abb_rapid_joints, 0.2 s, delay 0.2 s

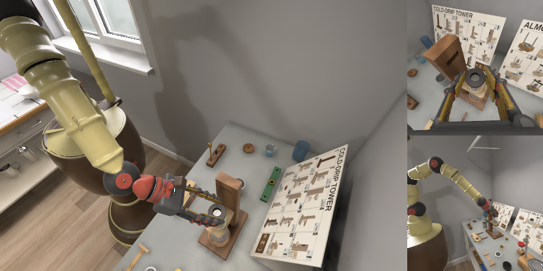R joints 20 -2 61 81 -90 -33 -123, 693 -76 250, 68 34 -65, 44 -90 -1, 52. Torso joints 258. Base. Camera 827 -278 838, -39 56 -74, 87 49 -8
MoveAbsJ [19.8,-1.5,61.5,81.0,-90.5,-33.3,-123.4], vmax, fine, tool0;
g_MoveTo 51.6;
Set_torso [258.1];
Set_base [0.0,0.0,0.0];

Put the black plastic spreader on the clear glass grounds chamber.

MoveAbsJ [19.8,-1.5,61.5,81.0,-90.5,-33.4,-123.3], vmax, fine, tool0;
g_MoveTo 64.8;
Set_base [-0.1,0.0,0.0];
